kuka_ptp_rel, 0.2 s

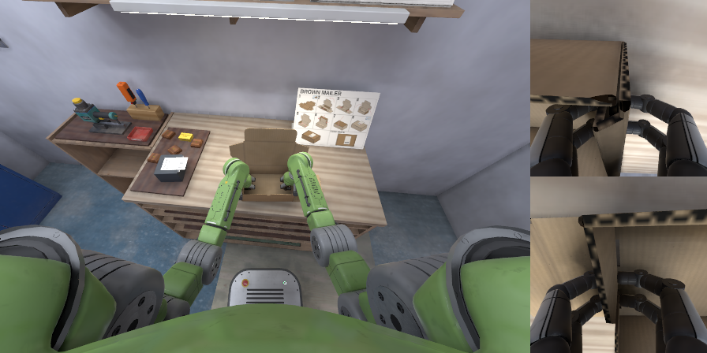R joints -9 -9 59 39 28 -95 -53, 538 -122 1, 18 1 -98, -1 100 1, 0, tips 19 -9 128, 18 4 127, -18 6 131, -18 -8 131. L joints -13 -12 47 62 24 -96 -47, 532 115 16, 32 1 -95, -1 100 0, 4, tips 19 11 128, 18 -10 129, -18 -11 126, -18 11 125. Torso joints 737. Base. Head 0 57. Camera 80 12 775, 56 -1 -83, 0 -100 1

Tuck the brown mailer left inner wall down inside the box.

R: PTP_REL {A1 0.00, A2 0.17, A3 -0.24, A4 -0.11, A5 -0.09, A6 0.25, A7 -0.09}
L: PTP_REL {A1 0.50, A2 3.19, A3 -0.07, A4 -3.84, A5 2.67, A6 -3.79, A7 1.11}
L: GRIP(0.0)
L: SET_index({index_x 0.0, index_y 0.7, index_z -1.0})
